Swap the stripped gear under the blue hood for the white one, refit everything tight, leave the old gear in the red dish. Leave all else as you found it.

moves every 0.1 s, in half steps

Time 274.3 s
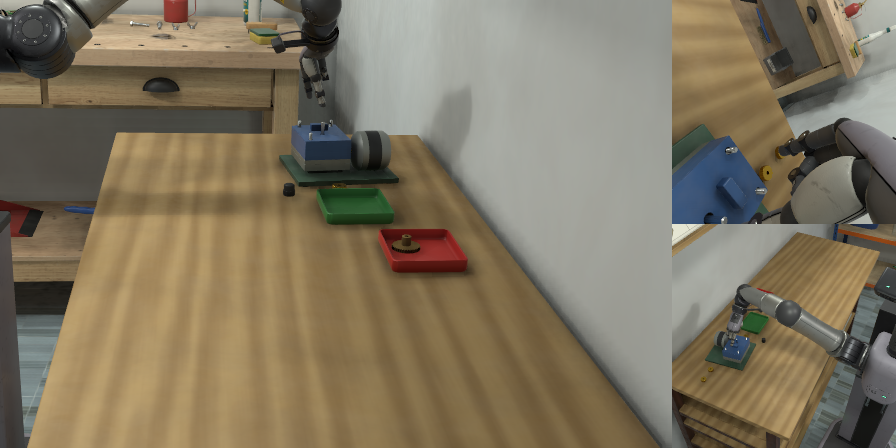C520 R494603705519598502475503597050t512498605i516583606m504537573r492534555e428537705

Ri496509497m501500485
Rm501499493
hold
R498500501t500503501i500496501
R499502510500502500500t500511501i500488501m500500499
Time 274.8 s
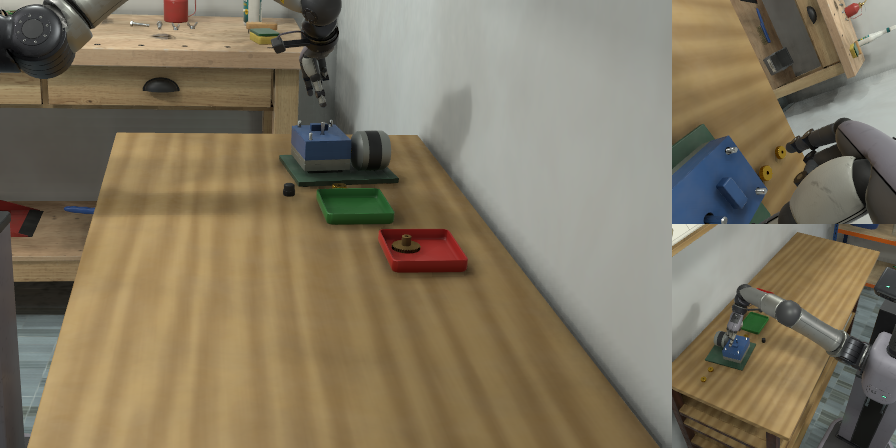C520 R494603705519598502475503597058t513491604i513586605m506536563r492534555e428537705

R502506521501504502500i500489501
R506510537501506504500t500512500i500487500
R510516549500506506500t500510500i500488500
R513522562500508506500t500512500i500488500
R515524569500508508500t500513500i500495500
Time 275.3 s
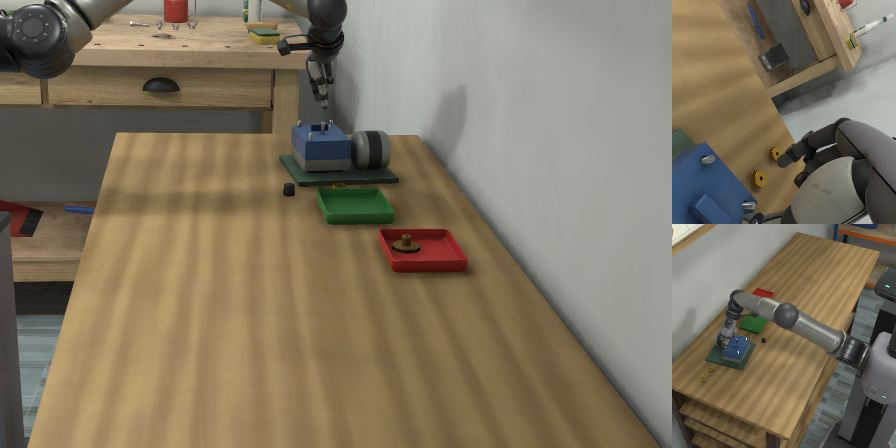C520 R496606714515599502479501598029t513510605i513566605m505537562r492534555e429540707

R515526575500510508500i500495500e513536521
R516526578499510510500t499500500i500496500
R516526580500510508500t500503499i501490499m500500498r500500499
R516526580502510509500t500500499i500499500m499500500r500500501
R516526578502510509500t500507499i500496499m500500499r500500499
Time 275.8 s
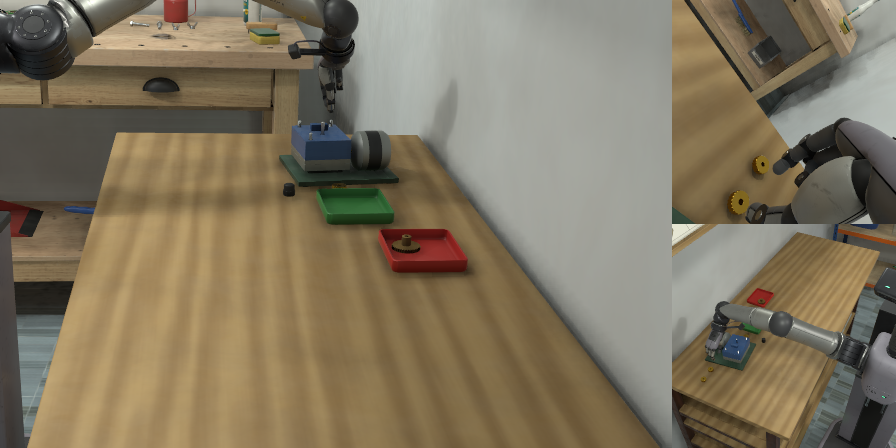C520 R500612732508600500487501599019t513516604i513559605m505537562r492534555e431548710

R517526574500510508500t499501500i499503500m500500501r500500501
R515528569500508508500
R512530564500508506500t500498501
R511534553500508506500
R508536542501506504500
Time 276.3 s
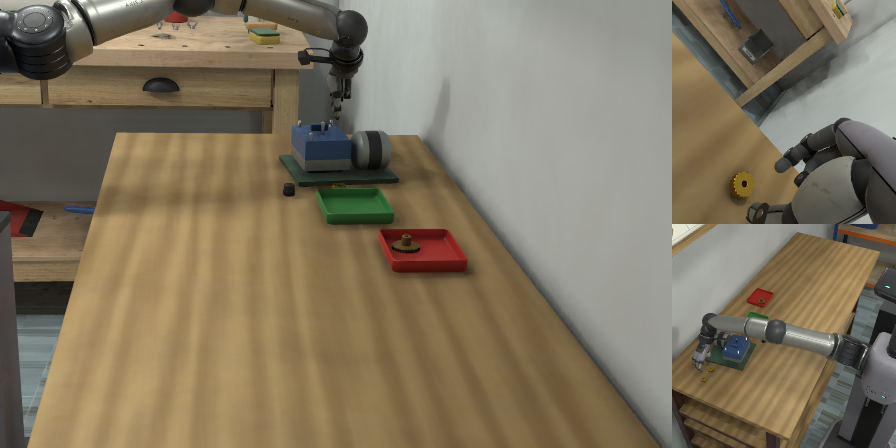C520 R504620746502600499493501600020t512517605i513561605m505537562r492534556e436559711

R506536527501504502500
R502530515
R500518506
hold
R498500499
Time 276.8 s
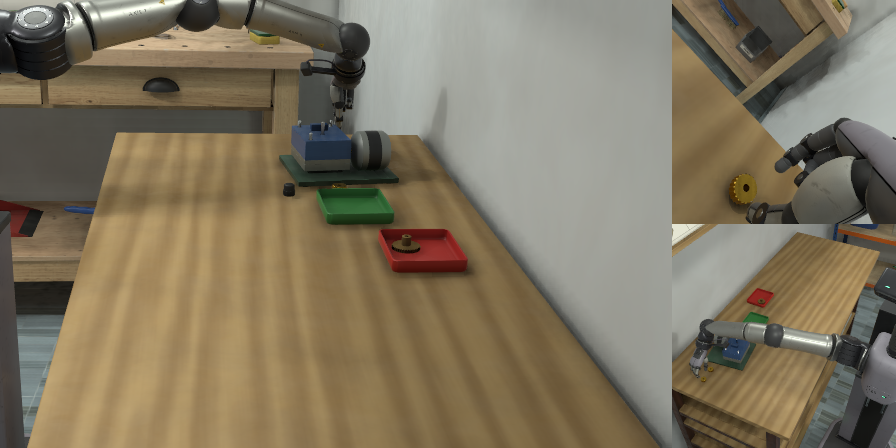C520 R505625749501600500494500600020t513517605i513561605m505537562r492534556e438565711

hold
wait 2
R493520502499500502500
R491542503
R491552502
R496542501
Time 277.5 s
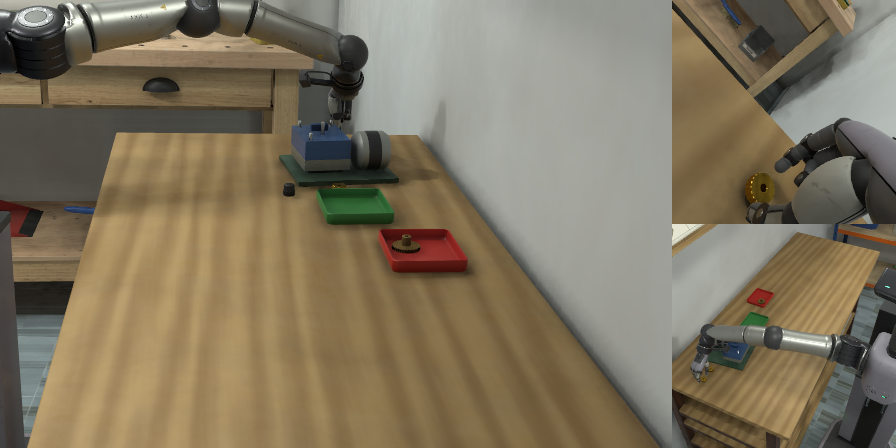C520 R504632749500600500494500600020t513517605i513561605m505537562r492534556e438568711

R496524499e499520504
hold
hold
hold
R498498499
hold
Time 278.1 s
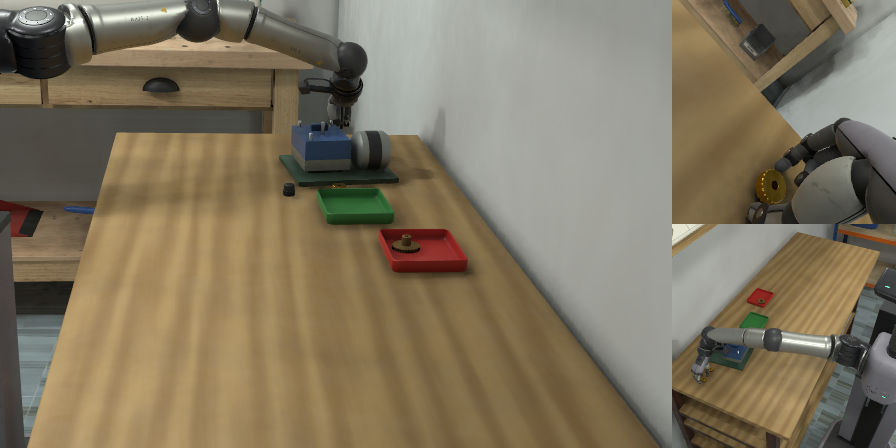C520 R504634749500600500494500600020t513517605i513561605m505537562r492534556e438570712

hold
Rt500506500i500497501
Ri500496501
Rt500506500i500495500
R498498499t500505500i500493500
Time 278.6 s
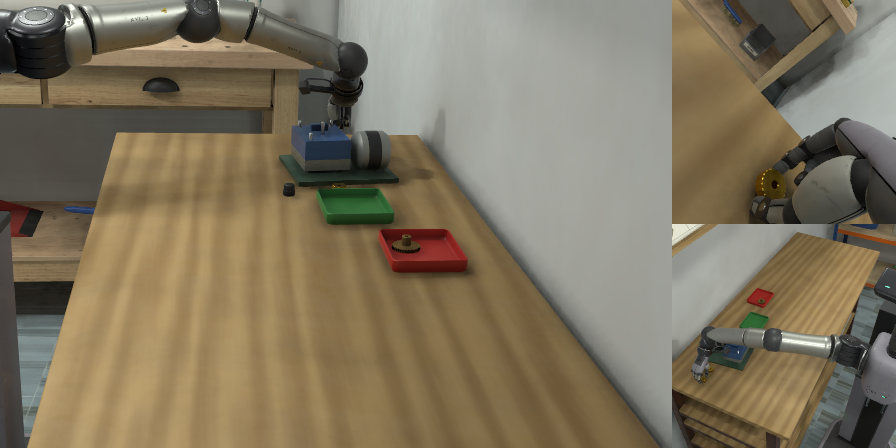C520 R504634749500600500494500600013t513522605i513558606m505537562r492534556e439570711

Rt500505500i500493500
Rt500503499i500496499
Rt500507497i501492497m500500498r500500498
Rt501508497m500500497
Rt501511498i502491498r500500497
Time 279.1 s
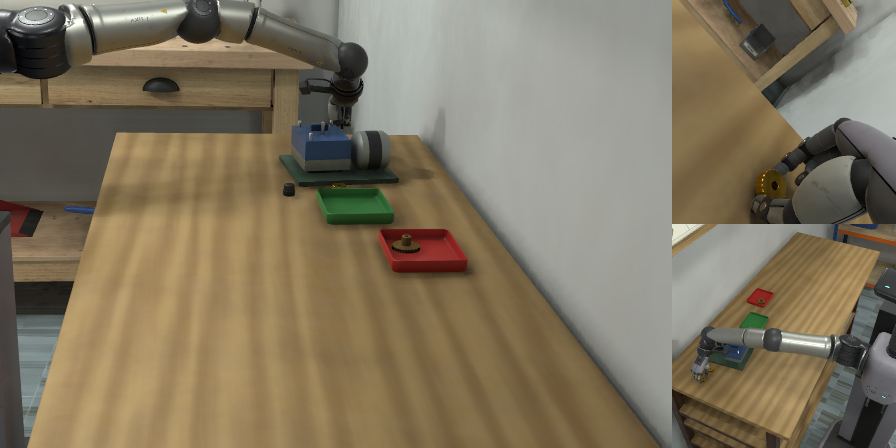C520 R504634749500600500494500600011t513523604i512555605m505537560r492534554e439570711

Ri501491498m500500497
Rt501510498r500500498
Rm500500497r500500498
hold
Rm500500497r500500498
R496494499
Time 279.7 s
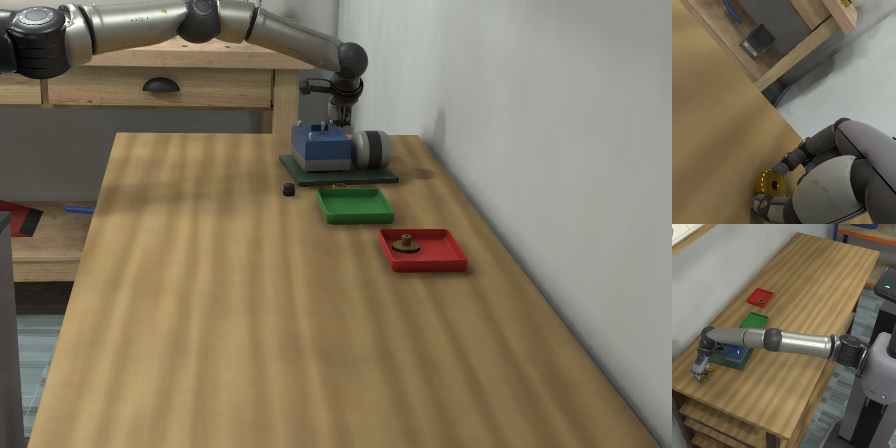C520 R504634749500600500494500600010t513524605i512556606m505537555r492534550e439570711

R496486499m500500498r500500498
R498474499
R498460499
R498452499m500501499r500501499
R496462499
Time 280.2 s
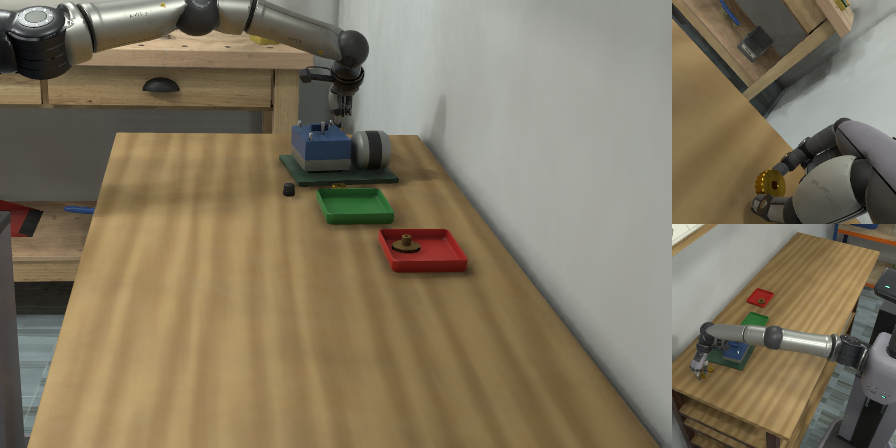C520 R504627749500600500494500600011t513524605i512556606m505537554r492535548e438567711

R496478499
hold
hold
hold
R497466495
R495434488500496500500
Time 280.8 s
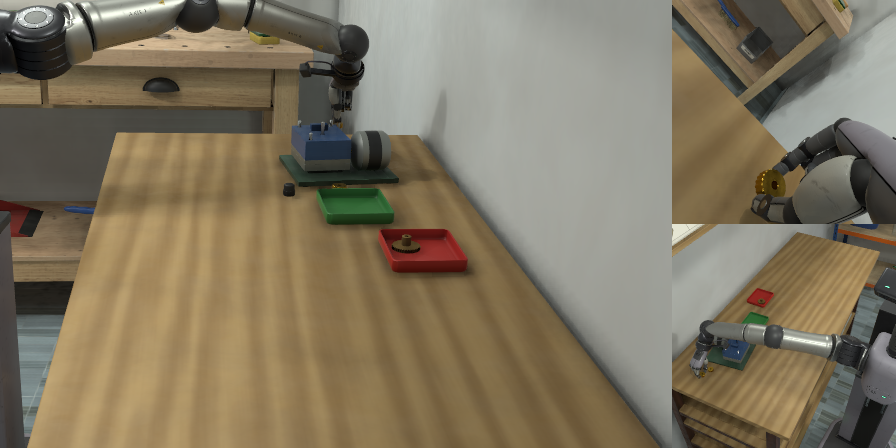C520 R504625749500600500494500600011t513524605i512556606m505538553r492535548e438565711

R494408471500488500500
R491406447500478500500
R491424414500466500500
R491448384500456500500e519484451
R490474367500448500500
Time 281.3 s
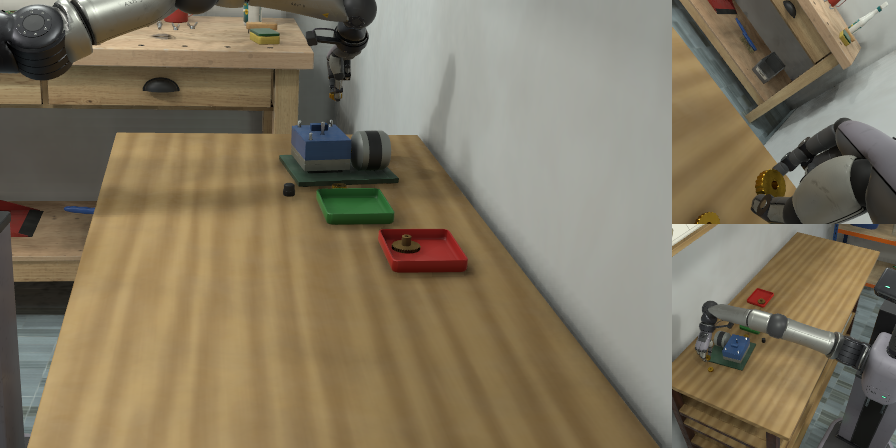C520 R503607736500600500476500597011t513524605i512556606m505538553r492535548e438556705

R488492367500446500500
R489510390500454500500
R491520420499466502500
R492518456
R496510480498492499500
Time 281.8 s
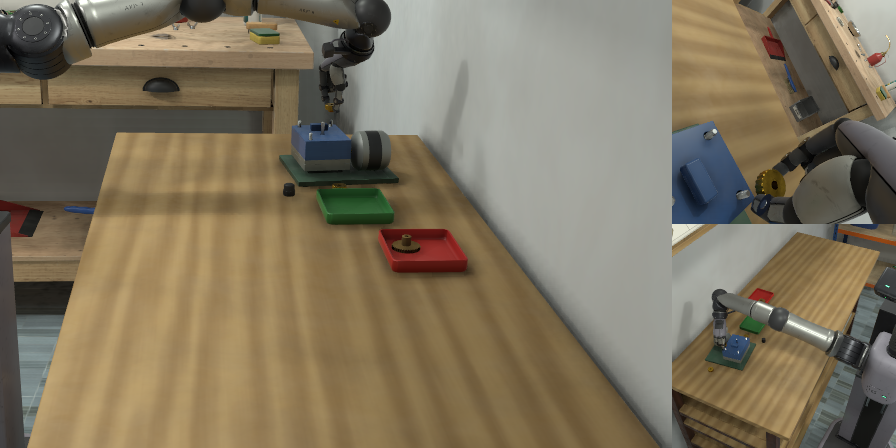C520 R501609714500600501448499585011t513524605i512556606m505538553r492535548e443559695

R495502494
hold
hold
R498506499
R498512499
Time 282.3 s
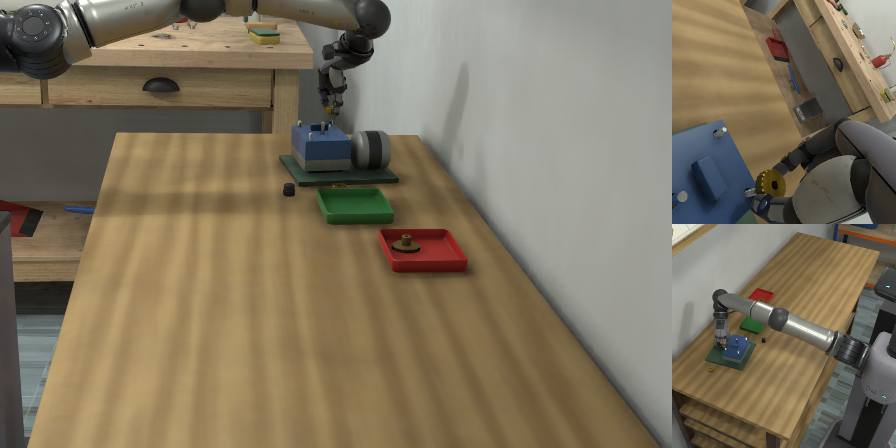C520 R501610713501600500447500585011t513524605i512556606m505538553r492535548e442559696

R498516499
R498516501
R498516501t500509498r500501499
R496516501
hold
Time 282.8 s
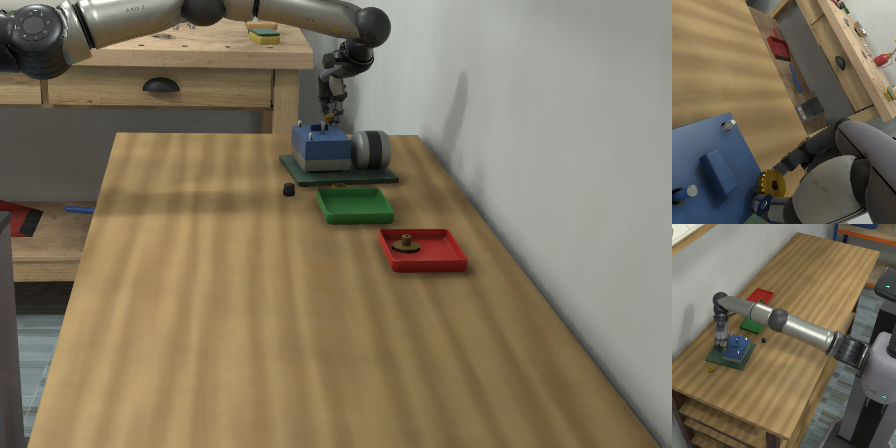C520 R501614713500600500447500585011t512524605i512556606m505538553r492536547e443560696

R496504499
R498498499500498500500
hold
hold
hold
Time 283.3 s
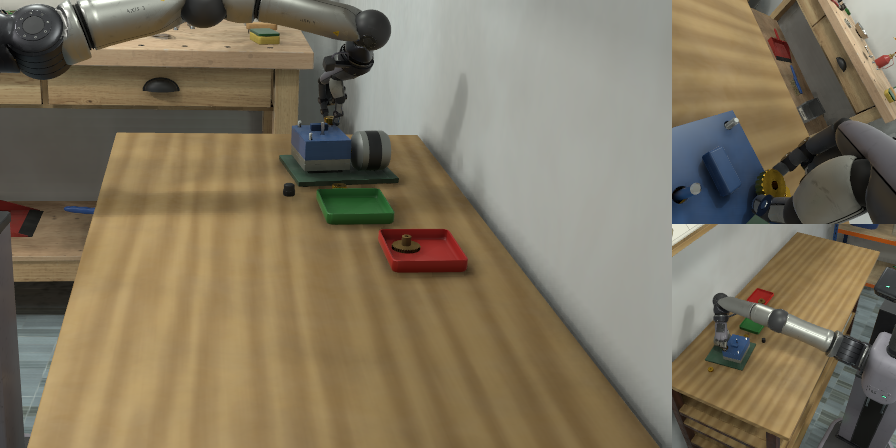C520 R501614713500600500446500584011t512524605i512556606m505538553r492536547e443561695

R496498499500512500500t501511497i502489497
R496498499500530500500t501514496i502486496
R498498501500566500500e470448539
R498498501500600500500i502485496
R498498501500626500500
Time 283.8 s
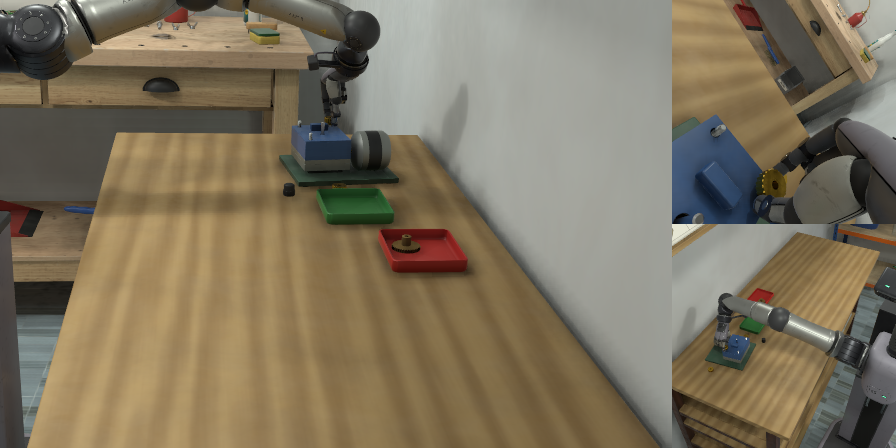C520 R501614714500600500477500597010t511524605i512555605m505538553r492536547e439553701

R498498501500638500500t502514496e426430572
R498498499500640500500i502487496
R498498499498642499500t503513496i502488496e416468585
R496498499498642499500t503512497i502489497m500500499
R497498497498640499500e414512591
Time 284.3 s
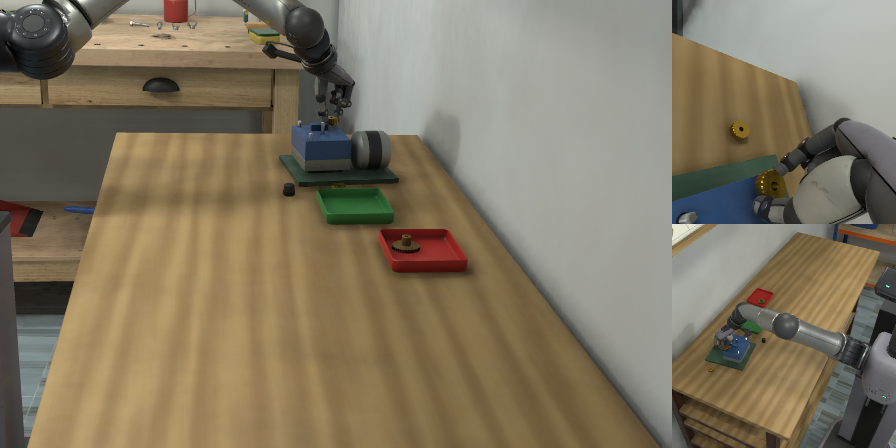C520 R501614714499600500574500568011t512523605i513555605m505538553r492536547e421541718

R497498497500630500500t503514496i502487496
R496498499501620498500e435560585
R496498499499612498500
R498498499498608499500i502485495
R498498499498608499500e479624554
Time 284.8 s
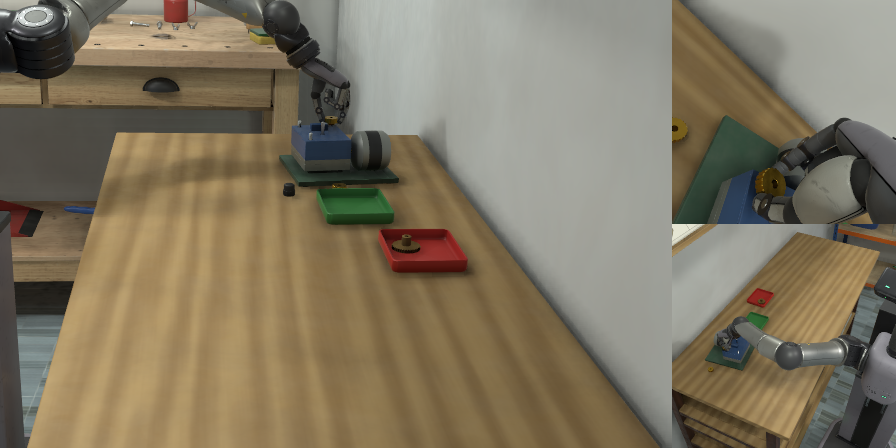C520 R501614714500600500598500482010t512525604i513556606m506538552r492536547e408554736

R498498499500616500500
R498498499500626500500
R498498499500634500500e556584481
R499498498498640499500
R497498497498636499500
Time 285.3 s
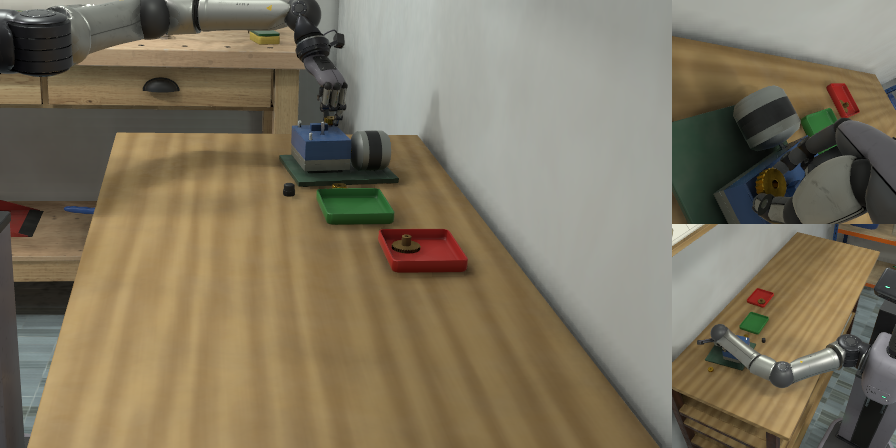C520 R501614714499600501544501410010t512525604i513556605m506538552r492536547e414576737

R497498497498626499500
R496498499501610498500
R496496499500574500500
hold
hold
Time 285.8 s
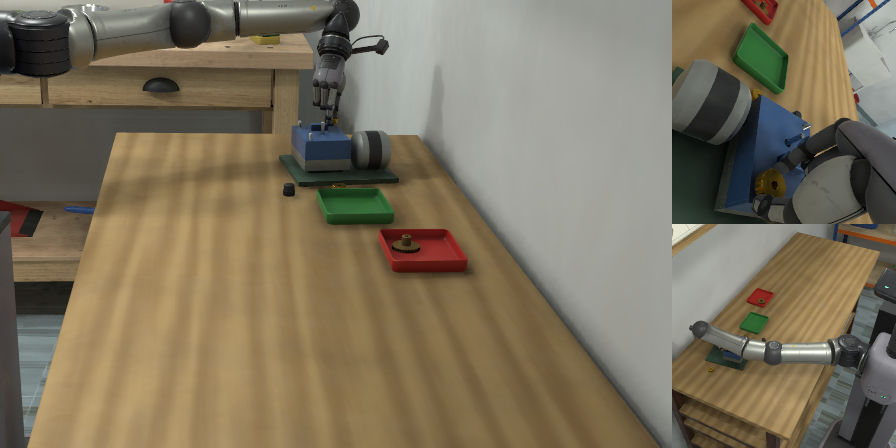C520 R501614714500600499474499403010t512524604i513555605m506538552r492536547e432575721

hold
hold
R496498499500494500500t502511497i501490497
R496498499500484500500t500504499i500496499
R496498499501448498500t500499500i500501500e449514560
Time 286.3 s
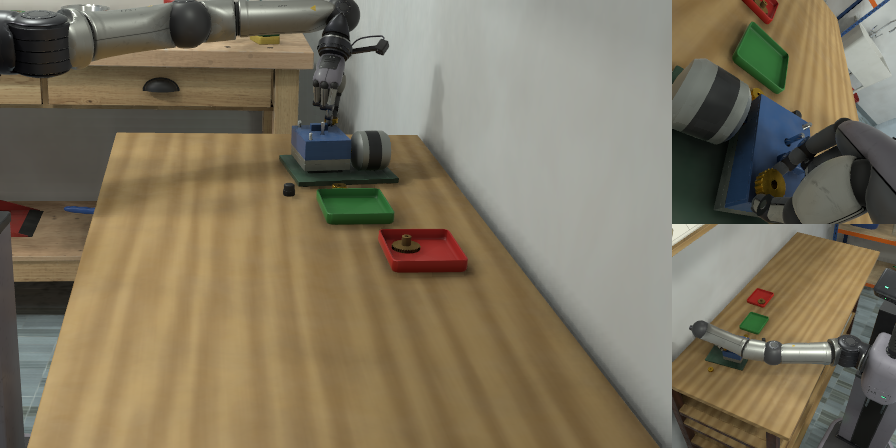C520 R501614714500600500477500403011t513524605i513556605m506538552r492536547e432575722

R496498499502412499500t500498500i501502500
R496496501501382498500t500497500i501503500e394512589
R496496501498366499500t499496500i500503500
R497498497498362499500i500503500
R497498497499364498500t500498500e431432529
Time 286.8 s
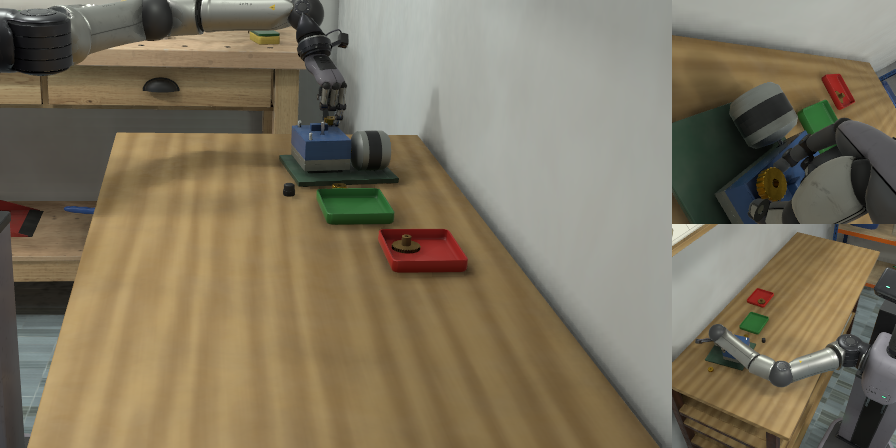C520 R501614714499600502556502417018t513519605i513561605m506538552r492536547e412574739

R497498495499372498500t500499500i500500499m500499502r500499502
R497496495497380495500i499499500m500499505r500499504e488384478
R497496495497386497500r500498505
R497498497499388498500m500500505r500499505e534380429
R499498498498390499500m500500505r500499504
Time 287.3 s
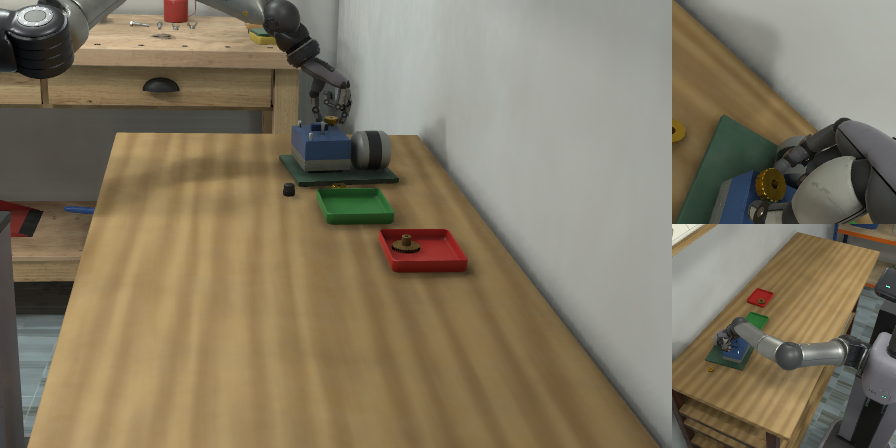C520 R501614714499600501600501494018t512518605i512560605m506537557r492534552e409549733

R499500498498384499500m500500505
R500498500501374498500m500500503r500500502e574456407
R498498499501364498500
R498498499501358498500
R499498498501356498500e588534416
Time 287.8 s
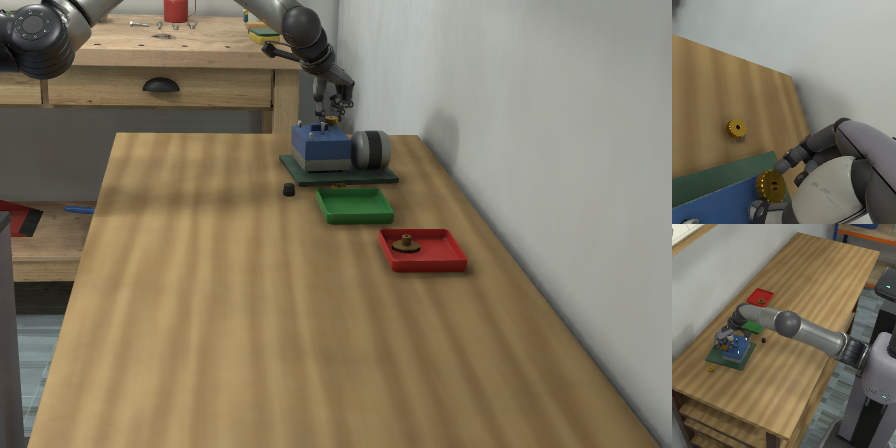C520 R501614714500600500562500578018t512518605i512560605m506536562r492534556e424539713

R499498498500354500500
R497500497500360500500
R497500497500370500500
R496500499500382500500
R497498497500414500500
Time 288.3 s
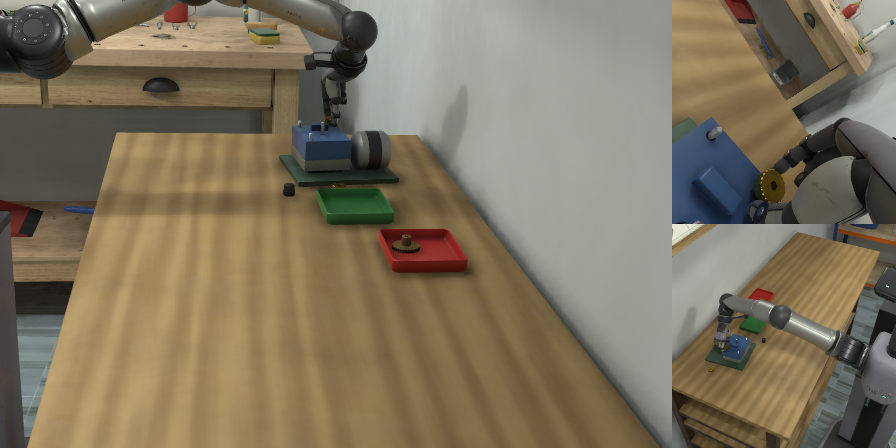C520 R501614714500600500465500594018t513518605i512560605m506536562r492534556e440554697

R497498497500454500500
hold
R496496501
hold
Rt500502500i500498500
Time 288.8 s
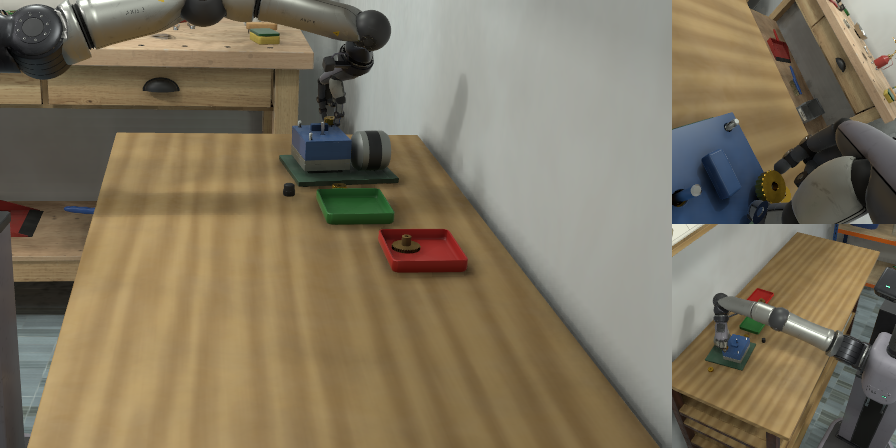C520 R501614713500600500446500584018t513518605i512560605m506536562r492534556e443560694

Rt500505500i500494500
R498498499500502500500t500505500
R498498499500506500500t500505500i500495500
R498498499500512500500t500503499i501496499
R496498501500530500500t500506498i501491497m500500499r500500498e485472521
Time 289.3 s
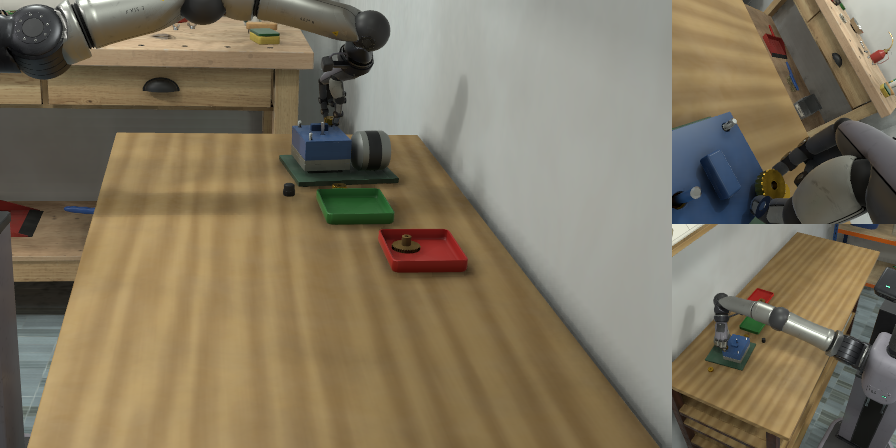C520 R501614713500600500451499587012t513522605i513557606m506536562r492534556e443559694

R496498501500550500500t501510497i502487496m500500497
R498498501498580499500t501511497r500500497
R498498499498606499500i502490497m500500497e446424548
R498498499500626500500t502508498i501493498m500500497r500500498
R498498499500632500500t502509498i501492498r500500498e425436567
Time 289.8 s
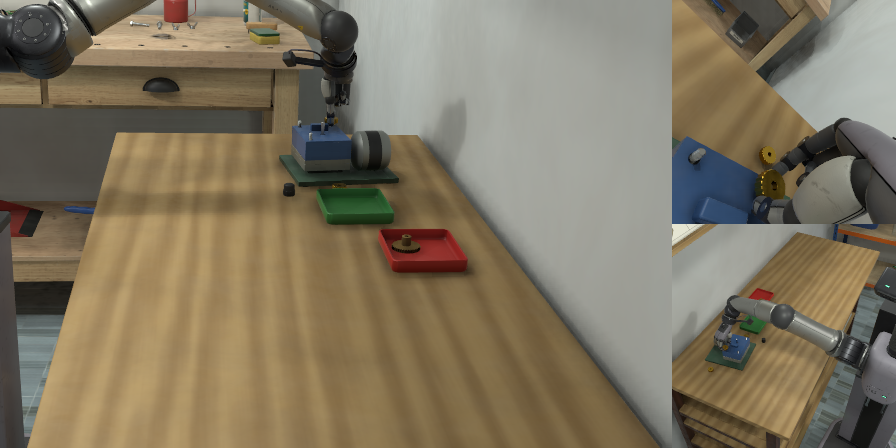C520 R501614714500600500519500598011t512523604i513555605m506537557r492534552e434545703

R496498499500634500500t503511497i501490497m500500497r500500498
R496498499498634499500t502512497i501489497r500500498
R496498499498634499500t503513497i501488497m500500498r500500498e417494588
R496498499498634499500m500500498r500500498
R496498499498628499500t503512497r500501498
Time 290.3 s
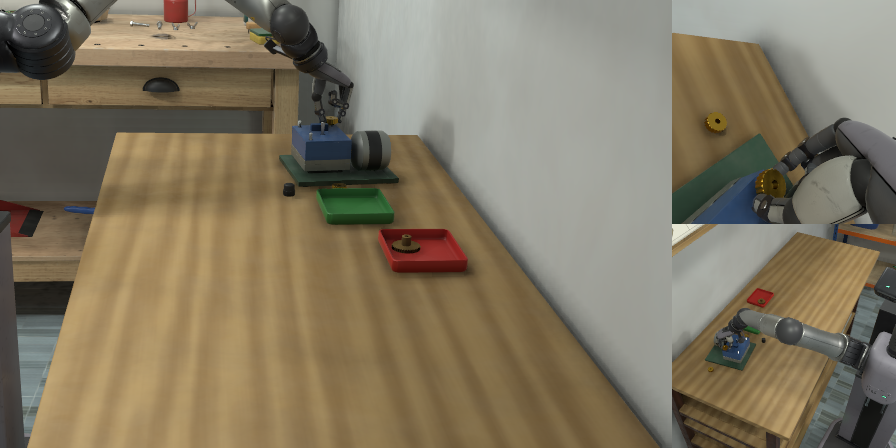C520 R501614714499600500594501535010t513524604i512556605m506537554r492534549e417540721

R498498499499620498500e436574594
R498498499499612498500t502510497m500501499
R498498499501608498500
R498498501500608500500t501507498i502489497r499501499e484632554
R498498499500614500500
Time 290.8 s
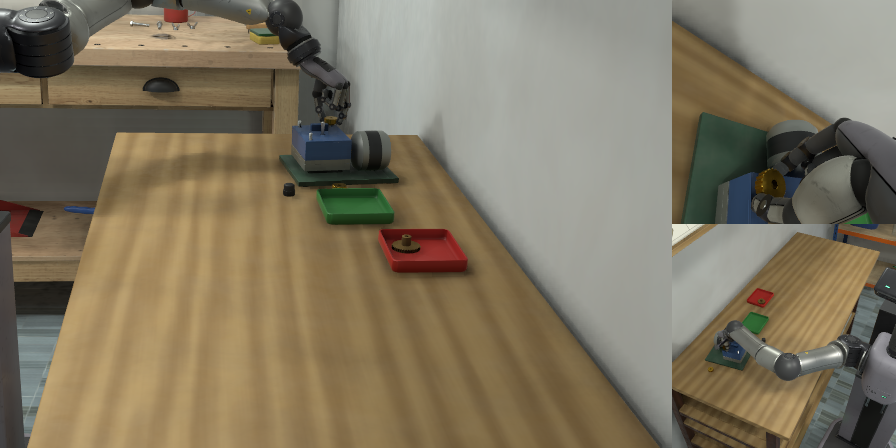C520 R501614714499600500588501453011t513524604i513556606m506538553r491536547e407560739

R498498499500624500500t501509498i502488497
R498498499500632500500t502511497i502486496e566578476
R498498499500636500500
R498500499498632499500
R498500499498622499500
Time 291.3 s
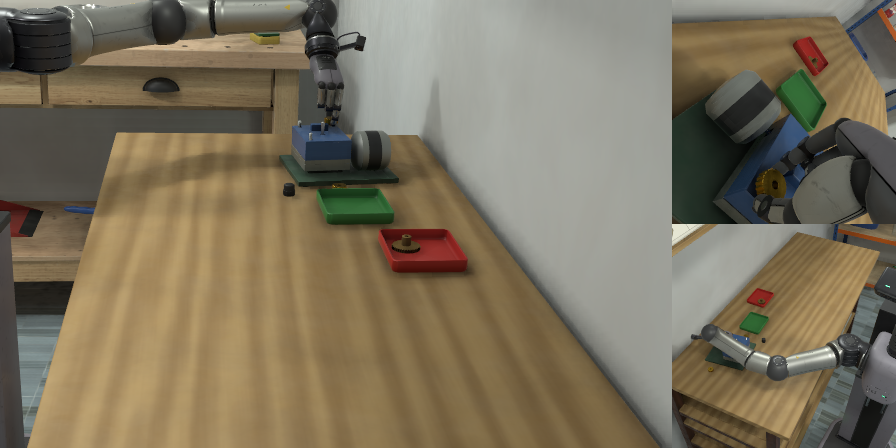C520 R501615714500600500510500401010t512524604i513556606m506538553r491536547e420576734

R496498499500602500500
R496498499500566500500
hold
Rt503510497i501488496
Rt503507499i500492498
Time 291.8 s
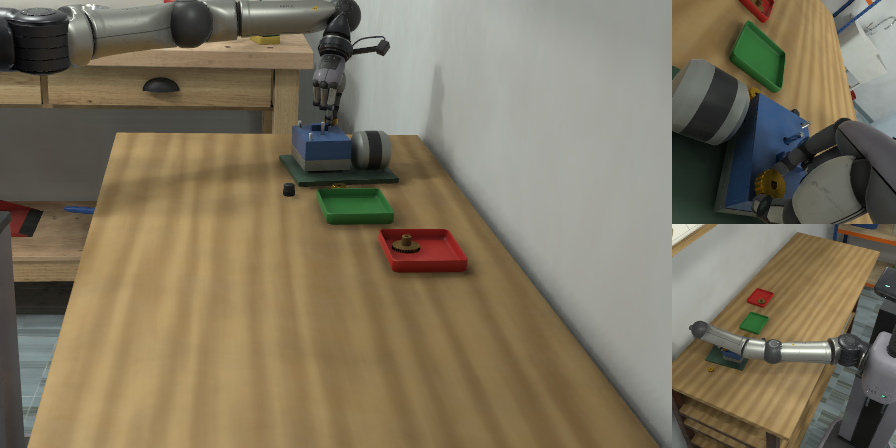C520 R501614714500600499473499404011t513523604i513555605m506538553r491536547e433574720

R498498501502500499500t503504499i500495498m500500501
Rr501500501
Rt501505499m500500502
Rt501504499r500499502
R496498499500498500500t500503499i500496499r500500501
R496498499500492500500t500501500i500499500m500500499r500500499
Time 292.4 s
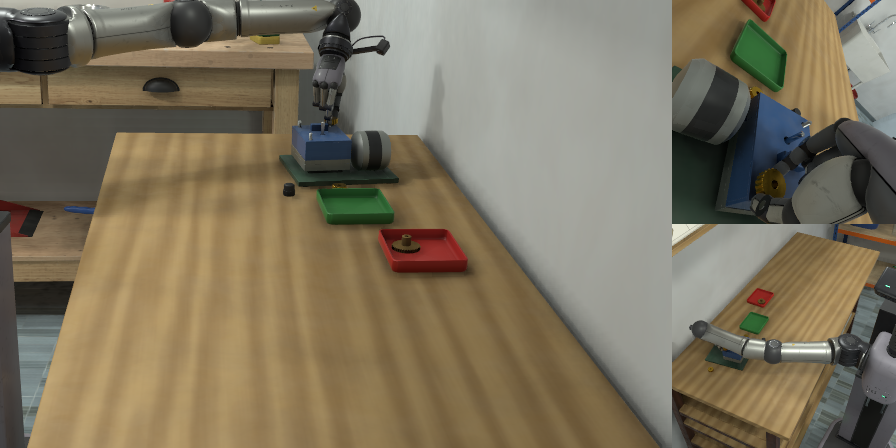C520 R501615714500600500473500404012t514523604i512557605m506538555r491535549e433574721

R496498499500478500500t500499500i500501500e479510527
R498498501500442500500t500497500i500502500
R498498501500406500500i500503500
R496496501500378500500e391502586
R494496498498364499500
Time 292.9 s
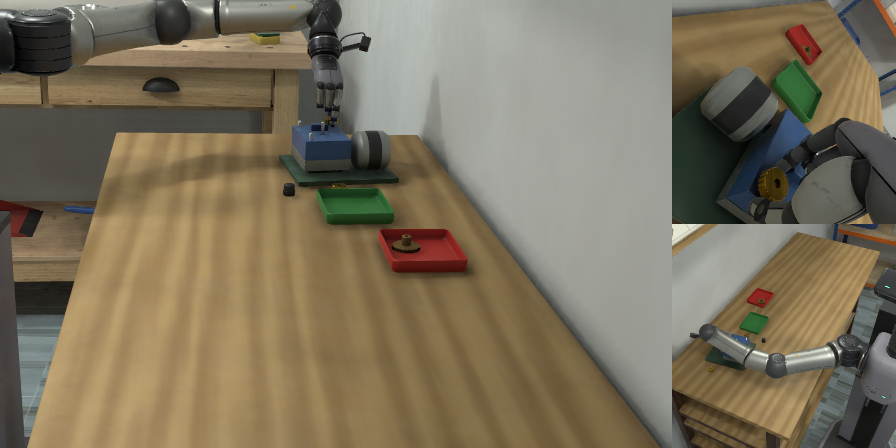C520 R501615714499600501521501402016t513520604i512560605m506538554r492536547e420576734

R497496497499362498500e412460549
R497496495499364498500
R497498495499374498500
R497498495497384497500t500499500m500499503r500499503e495378469
R497498495497390497500t500498500m500500505r500499504
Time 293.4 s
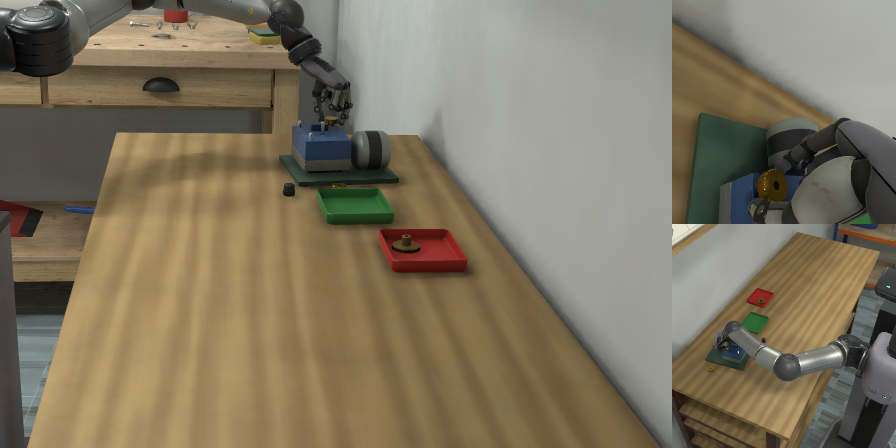C520 R501615714499600501593501465017t513520604i512561605m506537554r492535548e407558738

R497498495499392498500r500498505e537378417
R497498497498392499500t499499500m499500505r500499505
R499498498498384499500m499499504e564428400
R500498500501372498500m500500502r500500503
R500498500501362498500m500500502e584488402
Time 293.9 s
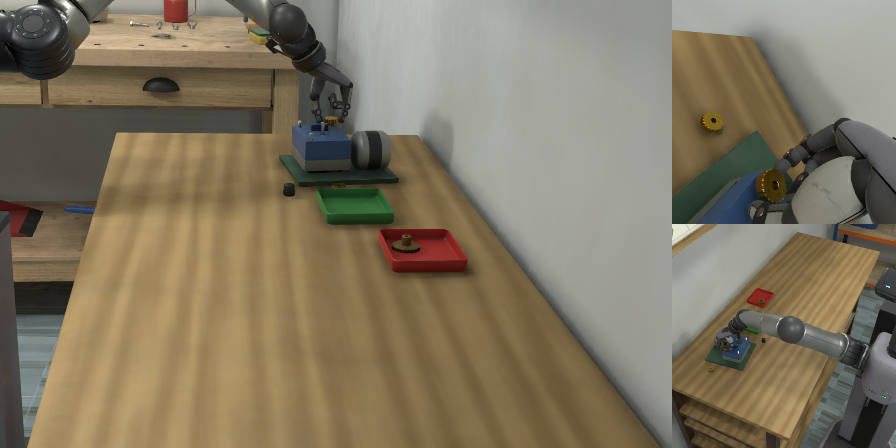C520 R501614714499600500588501547018t513518604i512561605m505536561r492534554e418537718

R498498499501358498500
R496498499501356498500
R497498497500356500500e585564427
R497500497500360500500
R497500497500370500500
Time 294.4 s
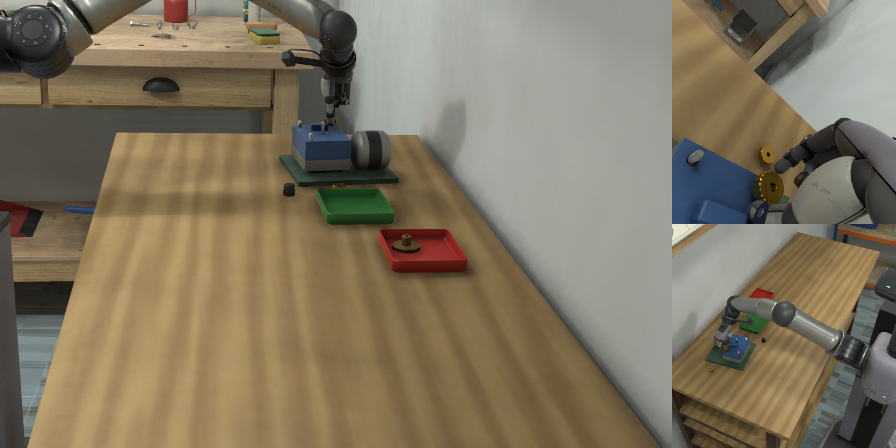C520 R501614714500600500499500600018t512518604i512561605m505536562r492534555e435546700

R496500499500384500500
R497498497500420500500
hold
R496496499500488500500
hold
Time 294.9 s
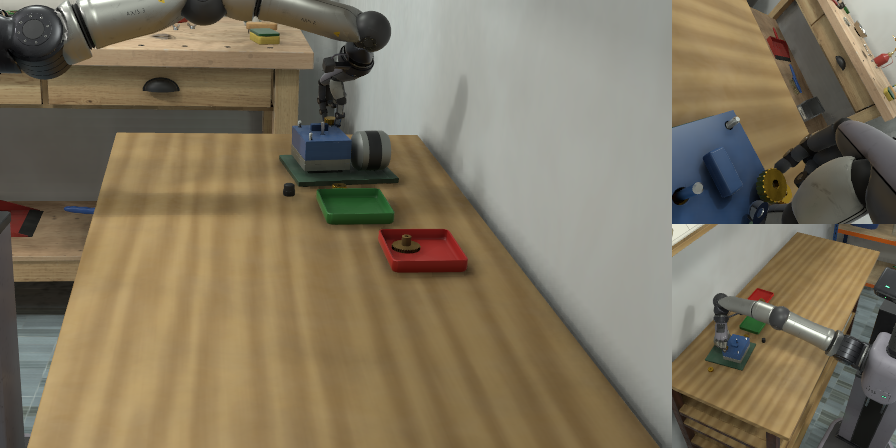C520 R501615713500600500447500585018t512518604i512561605m505536562r492534555e443559693

hold
Rt500502500i500497500
R498498501500502500500t500504500i500495500
R498498501500508500500
R498498501500516500500t500504500i500495500
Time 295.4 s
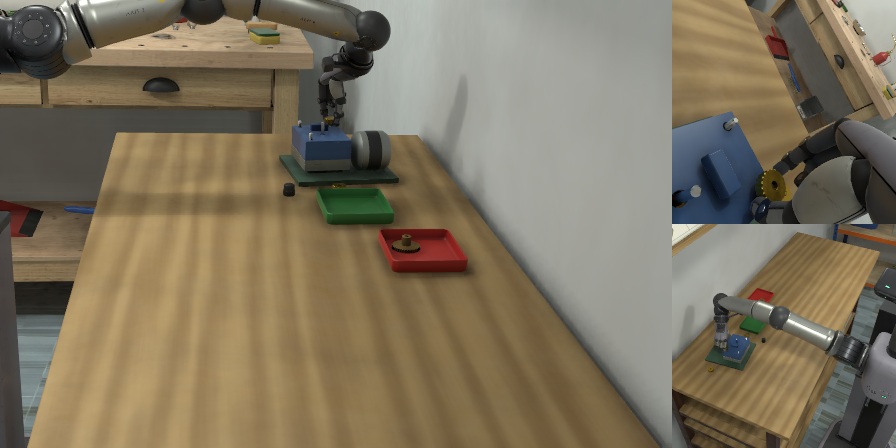C520 R501614714500600500449500586013t513521604i512557605m505536562r492534555e443559693

R498498499500536500500t500503500i500496500
R498498499500558500500t500501500i500498500e473448527
R498498501500588500500t501505499i501494498m500500499r500500499
R498498501498614499500t502510497i502489496m500500497r500500497
R498498499498628499500t502512497i502488496e431422556
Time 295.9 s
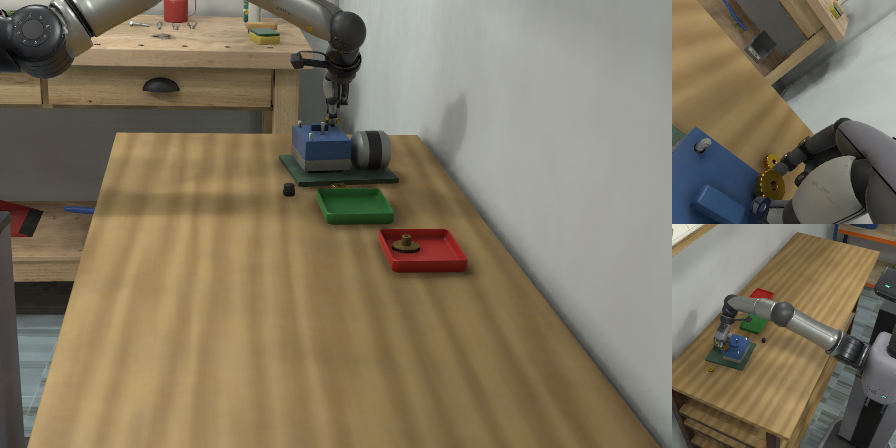C520 R501615714500600500505500600011t512522604i513554605m505537560r492534554e436547699

R496498499500634500500t502513497m500500497
R496498499500634500500m500500497r500500498
R496498499498634499500r500500498e419474580
R496498499498634499500m500500497r500500498
R496498499498634499500e421528604
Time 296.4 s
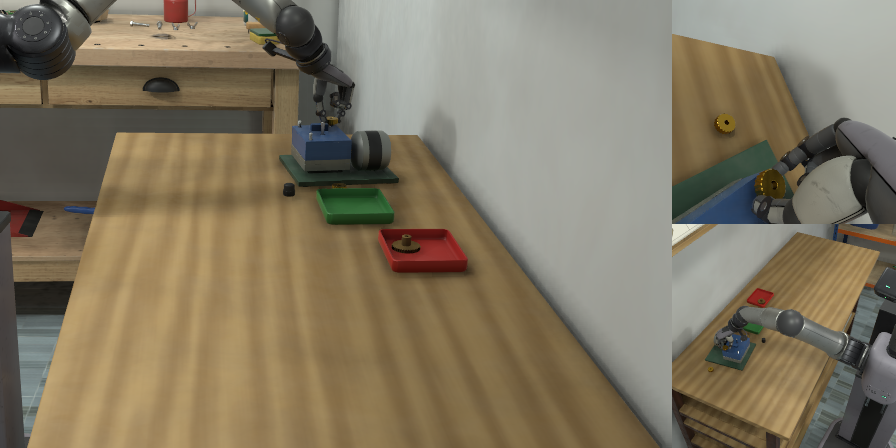C520 R501615714499600500588501548010t512523604i513555605m505537556r492534551e420537715

R496498501499626498500i501488497m500500498r500500498
R498498501499616498500m500500498
R498498501499610498500e452618596
R499498502500608500500t502510497i502486496m500501498r500501498
R498500499500610500500
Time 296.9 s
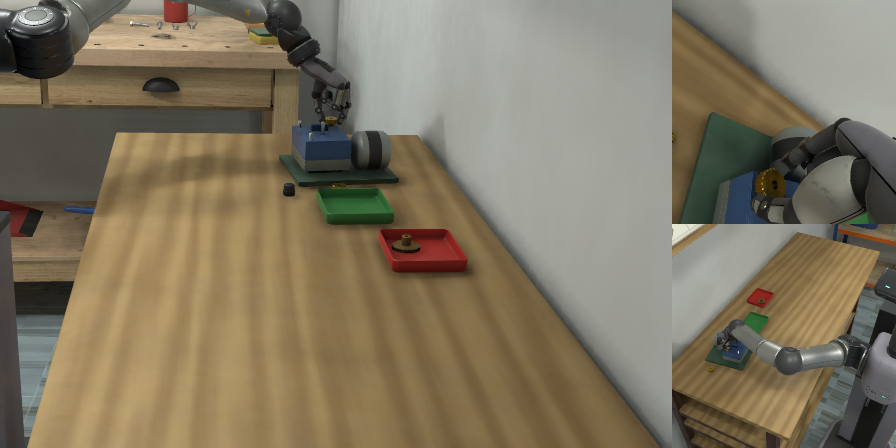C520 R501615714499600500593501463010t512524604i513556605m505537553r492534548e407555737

R498500499500618500500e516626524
R498498499500626500500
R498498499498634499500i502487496r500501499
R498498499499634498500
R498498499499626498500e603518429
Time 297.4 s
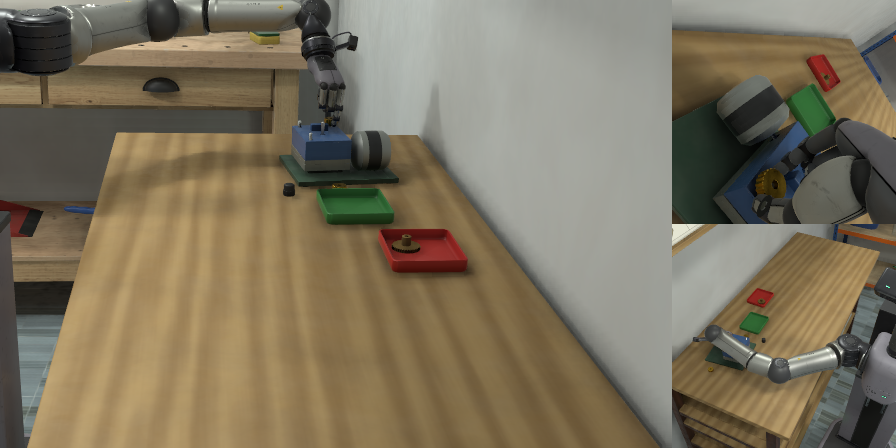C520 R501615714500600500523500403011t512524604i513556605m505538553r492536547e417575736

R498498501501616498500
R498498499500592500500
R498498499502556501500
hold
hold
